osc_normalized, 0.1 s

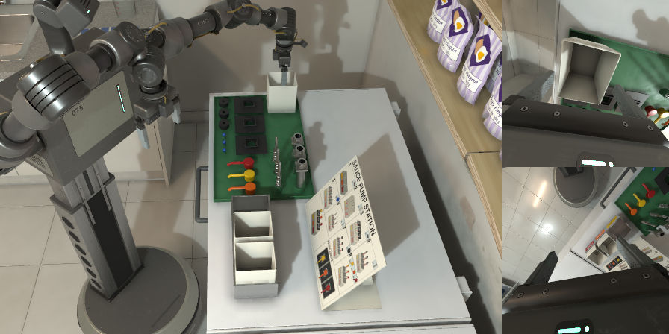R 313 48 543, 0 0 -100, 0 100 0, 110. L 194 861 182, 0 0 -100, 62 -79 0, 110. Base. Camera 1050 -587 1434, -39 55 -74, 82 58 0

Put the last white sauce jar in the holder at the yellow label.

[0.000, 0.000, 0.000, 0.000, 0.000, 0.000, -1.00, 0.000, 0.002, -0.023, 0.000, 0.000, 0.000, -1.00, 0.000, 0.000, 0.000]
